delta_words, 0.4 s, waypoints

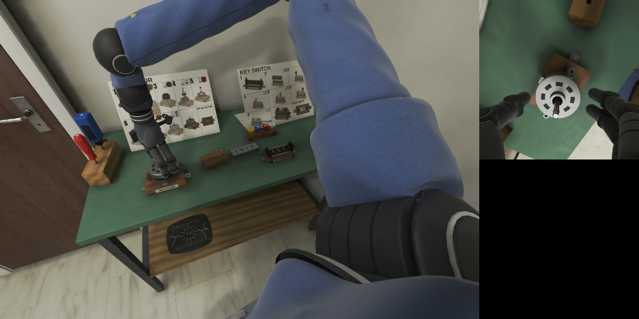R -280 466 477, -3 100 2, 71 4 -70, 96, tips 0 -60 177, 15 58 178, -15 58 178. Base. Camera 569, 0 69 73, 100 0 0

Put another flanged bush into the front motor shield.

R up 116 tipaway 0 open 1t500500500i500500500m500501500 B500500500
